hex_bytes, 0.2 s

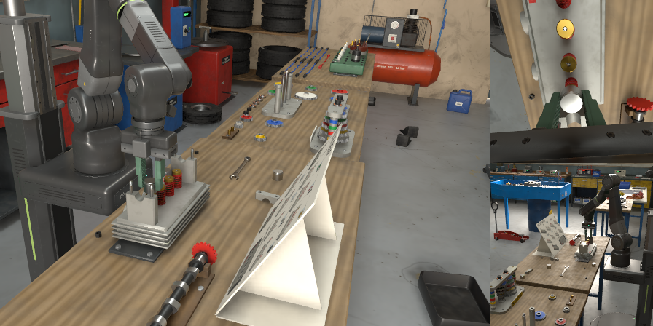R -185 445 900, 1 100 0, 96 0 -28, 30. Base. Camera 1400, 2 40 92, 100 -5 0

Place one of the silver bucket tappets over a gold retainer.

7F87F8863800800800FF3800800800
